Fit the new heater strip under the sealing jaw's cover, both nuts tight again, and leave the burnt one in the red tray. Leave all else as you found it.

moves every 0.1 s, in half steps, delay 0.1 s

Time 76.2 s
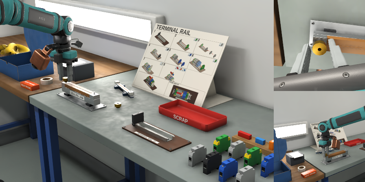C519 R423644710500600500583500444036

R496496498500632502500
R498498498500644500500
R498498498500650500500
R500498498500652500500
R500496498502654500500
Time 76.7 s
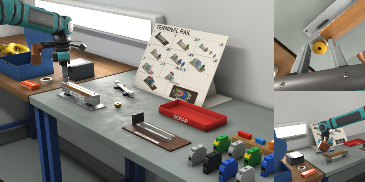C519 R423644710500600500509500400036

R500496498502654500500
R498498498502654500500
R498498498500654500500
R500498500500654500500
R500498500500654500500
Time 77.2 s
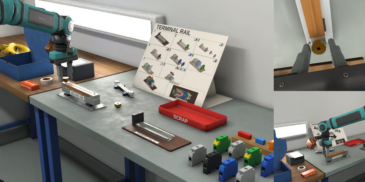C519 R423644710500600500418500442036

R500498498500654500500
R498498498500654500500
R498498498500654498500
R498498498500654498500
R500498498500654498500
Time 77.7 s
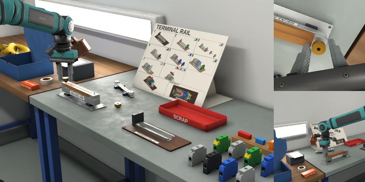C519 R423644710500600500409500542036

R500496498500654500500
R500496498500654500500
R500498500500654500500
R500498500500654500500
R498498500500654500500
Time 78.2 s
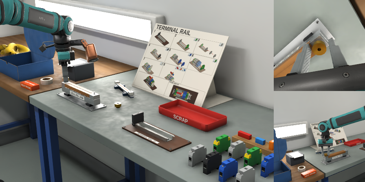C519 R423644710500600500491500600036

R498498498500654500500
R498498498500648500500
R500498498500628500500
R500498498500598500500
R500498498500560500500
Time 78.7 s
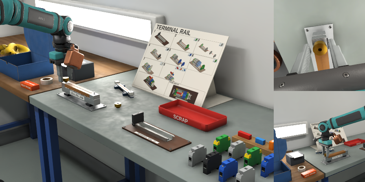C519 R423644710500600501578499563036

hold
hold
R500498498500502502464
hold
hold
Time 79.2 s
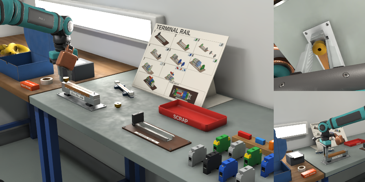C519 R423644710500600501588500547025

R498498498500500500500
R498498498498486500500
R498498498498444500500
R498498498500400500500
R498498498500368500500
R498496498500354500500
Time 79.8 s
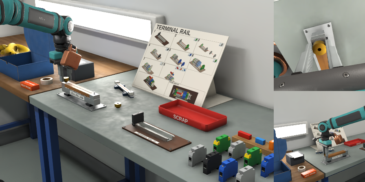C519 R423644710500600500576500565025

R498496498500348500500
R498496498500346500500
R498496498500346500500
R498496500500346500500
R498496500500346500500
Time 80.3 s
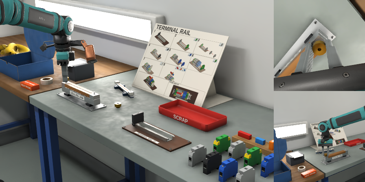C519 R423644710500600500484500599025

R498496500500346500500
R498496500500346500500
R498496500502346500500
R498496500502346500500
R498496500502346500500
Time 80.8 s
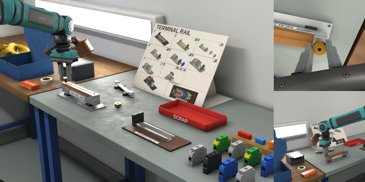C519 R423644710500600500407500536025

R498496502502346500500
R496496502502346500500
R496496502502344500500
R496496500502344500500
R496496500502346500500
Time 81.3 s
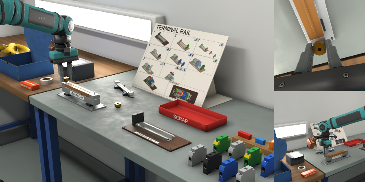C519 R424644710500600500422500437025

R496496500500346500500
R496496500500346500500
R496496500500346500500
R496496500500346500500
R496496500500352500500
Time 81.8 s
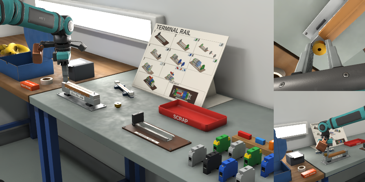C519 R424644710500600500515500401025

R496496498500372500500
R496496498500402500500
R496490498500440500500
R496486498
hold
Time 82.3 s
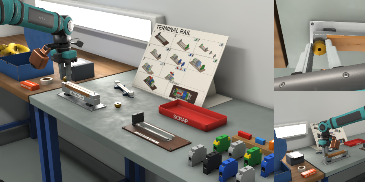C519 R424643710500600501582500443025

hold
hold
R498476500500508502500
R498458504500520502500
R501454514500554502500
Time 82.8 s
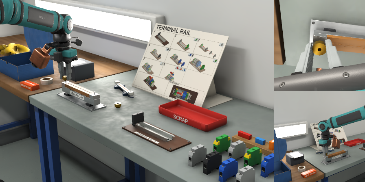C519 R423642710501600501585500447025

R504466524500588500500
R506482532500616500500
R506492536500630500500
R507494538500636500500
R507496538500638500500
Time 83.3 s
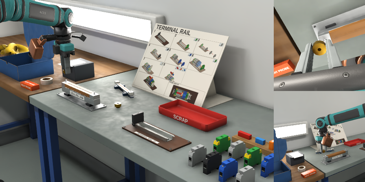C519 R424636715500600500543500410025

R507498538502638500500
R507498538502638500500
R507496538502640500500
R507498538502640500500
R506500536500640500500
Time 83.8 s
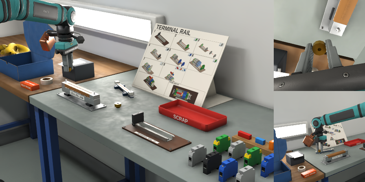C519 R426636722500600500453500412025

R504502532500638500500
R504506530500638500500
R504510526500638500500
R504514522502640498500
R503518518500640498500
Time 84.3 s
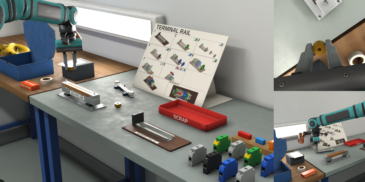C519 R427637729499600500401499487025

R503522514500640498500
R503526510500638500500
R500530506500638500500
R500534502500638500500
R498536498500640500500
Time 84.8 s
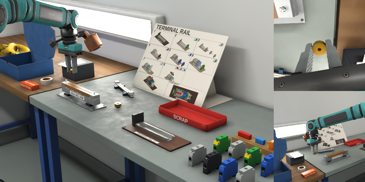C519 R427642732500600500431500573025

R500538498500638500500
R500536498500638500500
R500538498500638500500
R500538498500638500500
R498536498498634500500
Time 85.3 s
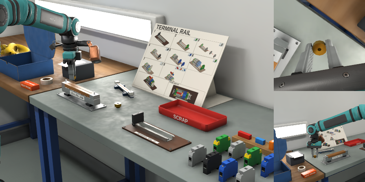C519 R427650732500600501518499598025

R498530500498616500500
R498526500500594500500
R500524498500560500500
R500522498500532500500
R500516498
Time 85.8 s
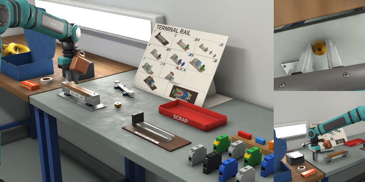C519 R427656732500600500580500560025

hold
hold
hold
R500498498500502500517
hold
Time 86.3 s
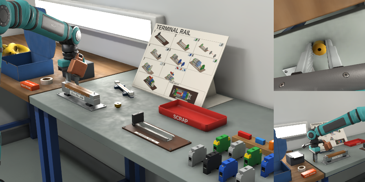C519 R427659732500600500583500555025

hold
hold
R500494498500496500500
R498482498500478500500
R498464498500456500500
R498440500502424500500
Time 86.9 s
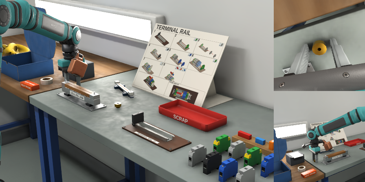C519 R427658732500600500582500557042

R500422498502398500500
R500412496500380500500
R501408492500370500500
R506418478500366500500
R511430459500364500504
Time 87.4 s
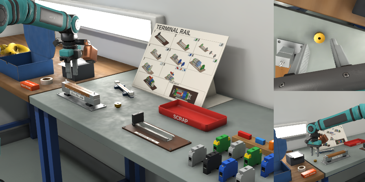C519 R427645732500600500531500595042

R518448435500364500500
R521460420502364500503
R524470410502364500500
R526472406502364500500
R526474406500364498500
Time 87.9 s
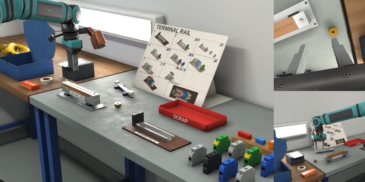C519 R431634721500600500443500582048

R527474404500364498505
R526474406500364498500
R526474406500364500500
R524474408500368500500
R522476412500376500503
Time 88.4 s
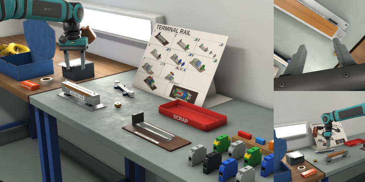C519 R436630703500600500400500504053

R519480429500398500500
R514484445500422500500
R510490467498452500500
hold
hold
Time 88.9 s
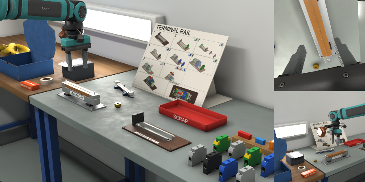C519 R440626689500600501419500441056

R498498496500498500500
hold
hold
R500514498500500500497
R500534498500500500492
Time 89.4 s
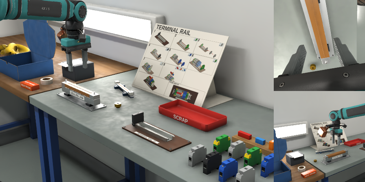C519 R440626688500600500421500438056

R500562498
R500580498500500500490
R500590498
R498588498
R498574498
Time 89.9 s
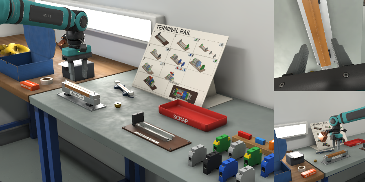C519 R440637688500600500421500438046

R498554498
R498534498
hold
hold
R500500498500500500460
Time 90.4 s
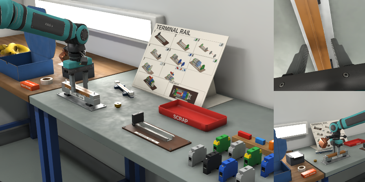C519 R440649688500600500421500438046

R500498498500500500460
R500498498500500500466
hold
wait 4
R498476500
R500456500
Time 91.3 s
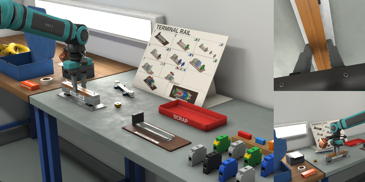C519 R440649688500600500421500438029

R502432502
R511424507
R538436529
R568460553
R589496570
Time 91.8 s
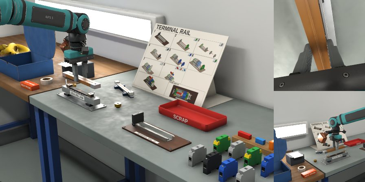C519 R443637691500600500422500438029

R591528572
R568566553
R540594531
R517600511502500498500
R504590502
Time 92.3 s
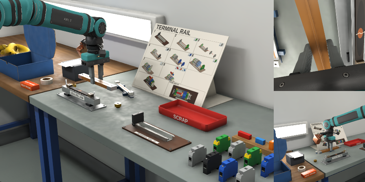C519 R457647702499600500421499438029

R500566498
R498544498
hold
hold
hold
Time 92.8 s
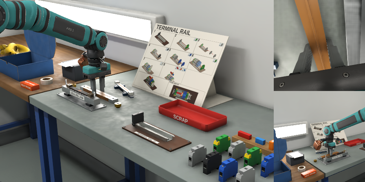C519 R458659702500600500421500438029

R498498500
hold
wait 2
R498498498500500500518
hold
hold
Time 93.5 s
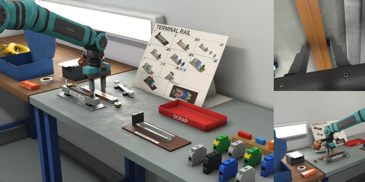C519 R458659702500600500421500438048

hold
R498494498
R498474498
R498448498
R498414498
R494388496500500500497
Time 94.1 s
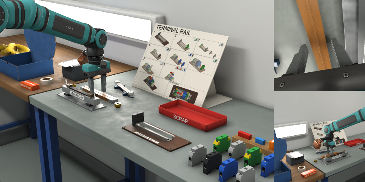C519 R457655702500600500421500438047

R475382480
R451390461500500500497
R426412441
R413432432
R420454437
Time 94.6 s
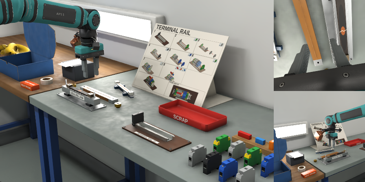C519 R450635696500600500421500438041

R436470450
R462482469
hold
hold
hold
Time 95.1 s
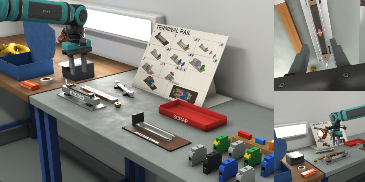C519 R440630689500600500421500438041

hold
R498520498500500500492
R498544498500500500485
R496576496
R498594496
R498590496
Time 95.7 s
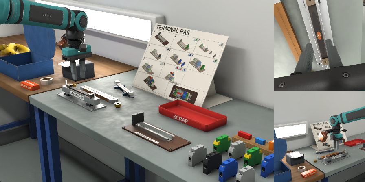C519 R440637688500600500421500438026

R498574498
R498546498
hold
hold
hold
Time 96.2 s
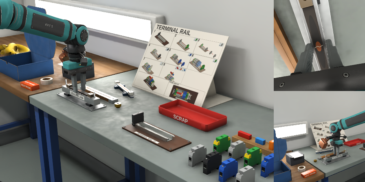C519 R440649688500600500421500438026

hold
R498498498500500500473
hold
hold
hold
hold
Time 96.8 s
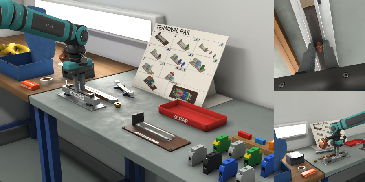C519 R440649688500600500421500438017

hold
R498474496
R500450496
R507420491
R521406485
R556418468
R589444452
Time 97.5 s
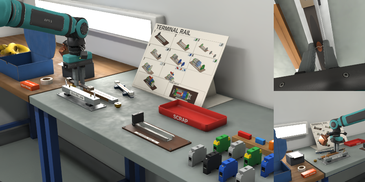C519 R441640688500600500422500438017

R612468438
R624480431
R627484429
R629486427
R629486429
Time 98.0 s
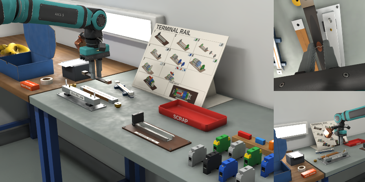C519 R461633677499600500422500438017

R629486427
R629486429
R629486427
R629486429
R627486427
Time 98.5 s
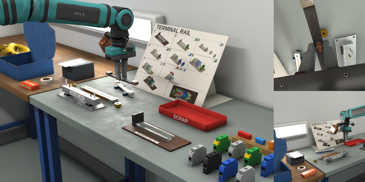C519 R487630664499600501422500438017

R627486429
R627486429
R629486429
R629486429
R627486427
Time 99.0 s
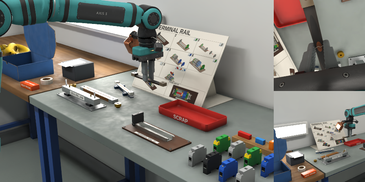C519 R512628650499600500422500438017

R627486429
R624486431
R616486436
R594488445
R571490457
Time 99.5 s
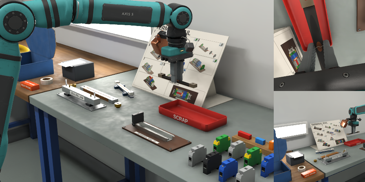C519 R537626637499600500421500438017

R542492473
hold
hold
hold
hold
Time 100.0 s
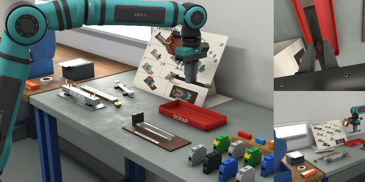C519 R547625632500600500422500438017

R500518496
R504542494
R507578491
R509602489
R509620489
R505622492
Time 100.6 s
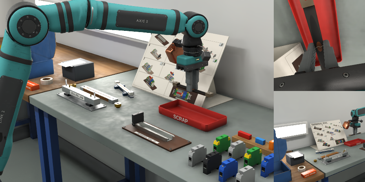C519 R548635631500600500421500438017

R502610494
R500588496
R498562498
R498542498
hold
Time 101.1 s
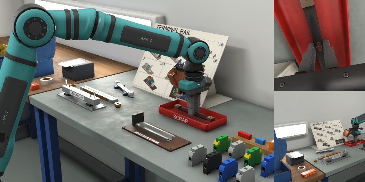C519 R549656630500600500421500438017

hold
hold
hold
R498500500500500500515
hold
